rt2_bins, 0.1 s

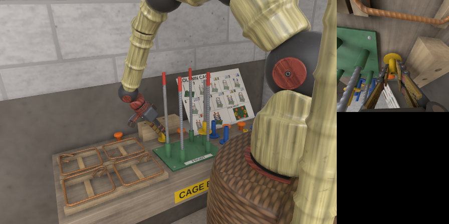R 609 -276 51, -14 -55 -82, 97 -26 0, 20. Base. Camera -25 481 518, 58 -74 -35, -80 -60 -5

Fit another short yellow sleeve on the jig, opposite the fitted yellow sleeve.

0 128 128 150 128 128 128 255 128 128 128
